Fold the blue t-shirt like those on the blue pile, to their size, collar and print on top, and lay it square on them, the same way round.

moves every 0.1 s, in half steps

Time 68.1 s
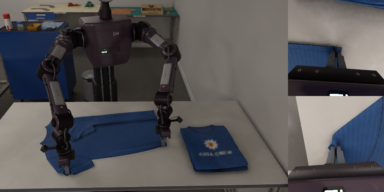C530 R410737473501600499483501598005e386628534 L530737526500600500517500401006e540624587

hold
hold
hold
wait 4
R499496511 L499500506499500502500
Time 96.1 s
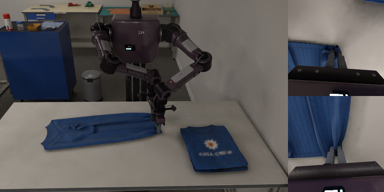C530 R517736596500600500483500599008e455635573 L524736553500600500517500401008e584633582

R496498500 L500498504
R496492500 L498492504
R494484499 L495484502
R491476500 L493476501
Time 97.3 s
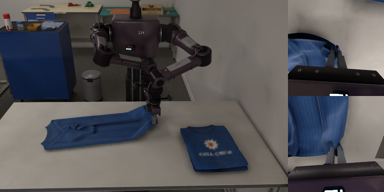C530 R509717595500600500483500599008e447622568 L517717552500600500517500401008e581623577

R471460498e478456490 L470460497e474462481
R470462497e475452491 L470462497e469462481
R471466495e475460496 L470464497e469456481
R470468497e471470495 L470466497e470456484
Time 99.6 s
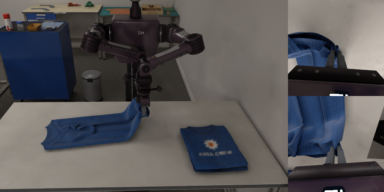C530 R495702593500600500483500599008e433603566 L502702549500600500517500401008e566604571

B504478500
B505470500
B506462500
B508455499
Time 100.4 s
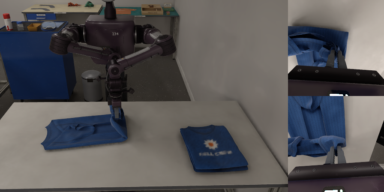C530 R454702585500600500483500599008e396603560 L461702542500600500517500401008e529604564

B511436499
B511435499
B511437499
B510440499
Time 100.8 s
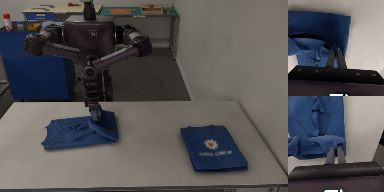C530 R425702580501600500483500599008e367603555 L432702537500600500517500401008e500604558

B509443500
B509447500
B508453500
B507460499
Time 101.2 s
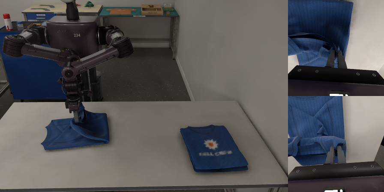C530 R402702576501600500483500599008e343603551 L409702533500600500517500401008e476604554

B506468499
B504476500
B502484500
hold
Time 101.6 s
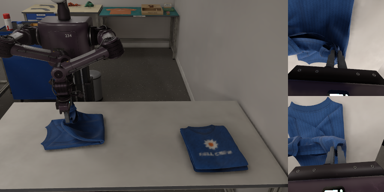C530 R392702575501600500484500599008e332603549 L399702531500600500516500401008e465604552

hold
hold
hold
hold
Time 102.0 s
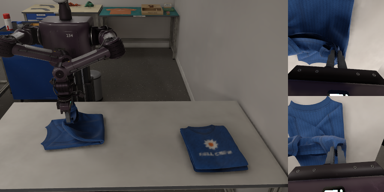C530 R394702575500600500484500599008e332603549 L401702532500600500516500401008e465604552

hold
hold
hold
hold
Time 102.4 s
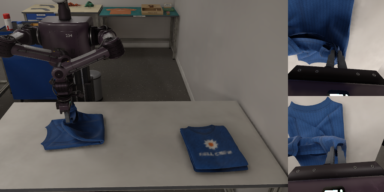C530 R393702575500600500484500599008e332603549 L400702532500600500516500401008e465604552

R497502501501500498500 L497502501
R495504502500500496500 L496504500501500498500
R490506501501500494500 L491506500500500496500
R487510502502500492500 L487508500500500496500
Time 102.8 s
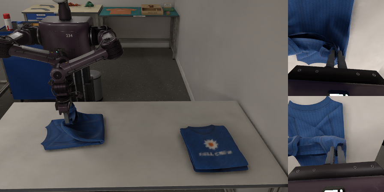C530 R392703575504600501484500599008e328604549 L399704531502600500516500401008e462605552

R484512500501500489500 L487510500500500496500
R484514500502500488500 L488514498501500494500
R485516499501500485500 L486516497501500494500
R482518499502500483500 L481518497501500494500e452500492
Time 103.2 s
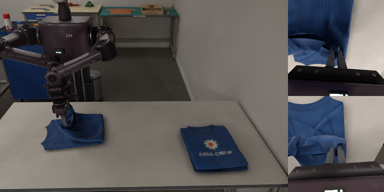C530 R389707574514599502484500599008e318607550 L396707530506600501517500401008e456607550

R480520498502500483500 L481520497499500493500e449492493
R480522498503500481500 L482520495500500491500e451500494
R479524500503498481500 L482522495502500492500e450514496
R480524498503500481500 L482524495502500492500e449518497
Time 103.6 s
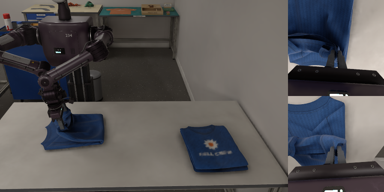C530 R384712573528596505483500599008e302612554 L392712529513599502517500401008e445607549

R482524499503500481500 L482524495500500491500
R482524499503500481500 L482524495499500493500
R482524499503500481500 L484524496499500493500
R485524499502500483500 L484524496501500494500
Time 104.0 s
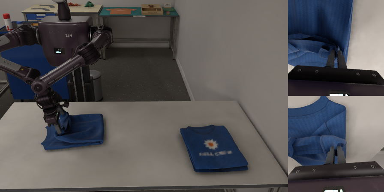C530 R380718573541591507483500599008e287617562 L388718527519598503517500401008e434611549

R486524497501500485500e455526537 L486524497501500494500
R487524500503500486500e458532539 L488522496500500496500
R488522501503500486500e465526536 L490520497500500496500
R491518500502500488500e479518525 L492518498500500496500
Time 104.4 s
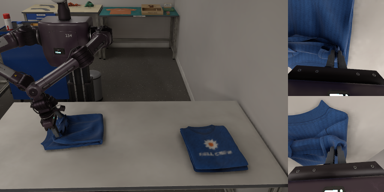C530 R376723572551586509483500599008e278623570 L384723526523597504517500401008e426616551

R493516501501500489500e481514522 L494516499500500496500
R494514499500500491500e484516521 L494512499
R496510500501500494500e488516518 L496508500
R497506501500500496500e489514517 L497506501499500497500
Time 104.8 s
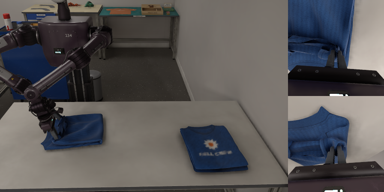C530 R375726572556582510483500599008e275626575 L383726525525597504517500401008e421619552

R499504502 L500504500
R501500503 L501500503500500500500
hold
L504498502
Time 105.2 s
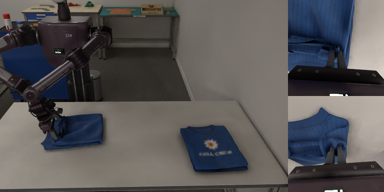C530 R375727572557582510483500599008e274628576 L383727525526597504517500401008e420620553

hold
hold
L504498502
R504500502
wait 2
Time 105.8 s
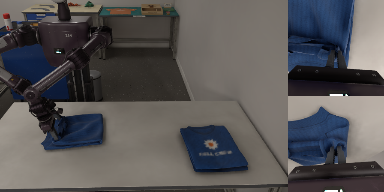C530 R375727572557582510483500599008e274628576 L383727525526597504517500401008e420620553

hold
R500498504 L502498501500500500507
R499498506501500503504 L500498500500500500510
R499500506 L500500500499500502504
R500498504499500502511 L501500498499500502503
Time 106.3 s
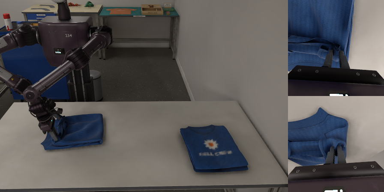C530 R375727573556582510483500599008e274628576 L383727525525597504517500401018e420620553

R499498506 L501498498
R499498506499500502508 L503498499499500502508
L503498499
R501498503500500504504 L504496497499500502505
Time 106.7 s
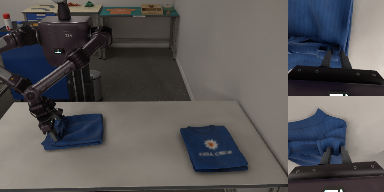C530 R374726573555583509483500599027e274627576 L383727524524597504517500401026e420620553

R501498503500500509500 L503496499500500504500
R501496503497500514500 L504494497499500506500
R505490503496500520500 L507490499498500508500
R509484505497500523504 L512484499499500511504
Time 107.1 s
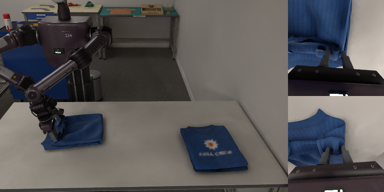C530 R374726574546588508483500599031e277626572 L383725523520598503517500401031e424618551

R512482507496500525500 L515482501498500512500
R514484508495500527500 L514484503498500512500
R515488506495500527500e575490445 L516488504498500512500
R517494507496500525500e583490447 L516494504497500514500
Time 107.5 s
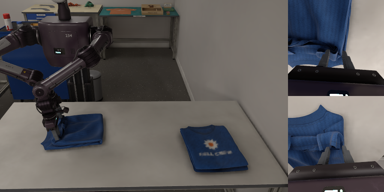C530 R377722575528596505483500599035e290625561 L386722523511599502517500401035e436615549

R520498504496500525500 L520498504499500515500
R525498504496500525500 L524498506499500515500
R528498506495500522500 L527498508496500516500
R531500505496500520500 L529498509496500516500
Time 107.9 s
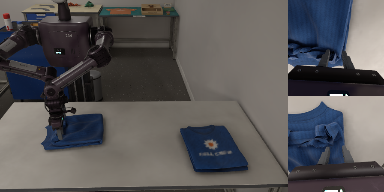C530 R382722575511599502483500599035e311624552 L391722524499600499517500401035e450614549

R532500504496500520500 L530498512497500514500
R532498504497500519500 L530498512498500512500
R530498503497500519500e588486493 L530498512499500511500
R526500503498500517500e583476497 L527498510499500511500
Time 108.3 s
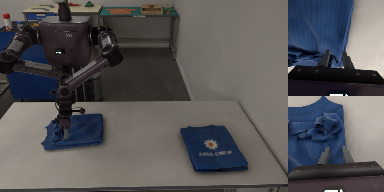C530 R389722576496600499483500599035e331624549 L398722526489599498517500401035e463614552

R517498502e549484502 L517500507
Re513492500
L496500503500500500500
hold
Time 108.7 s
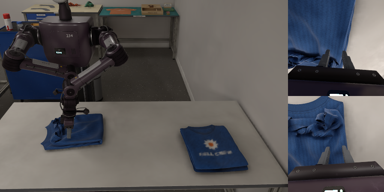C530 R391722576492600499483500599035e337621549 L400722526486599497517500401035e467614553

hold
hold
R501508498499500502496 L499506506500500500496
R501514494499500502491 L495514509499500502491
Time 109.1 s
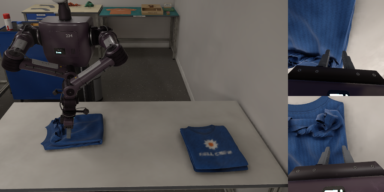C530 R391723575491600499483500599035e338622549 L400723527486599497517500401035e467614553

R500516491 L494516511
R499518493501500498486 L494516511499500502485
R499518493 L493516510
R497516494498500499494 L494516511499500502494
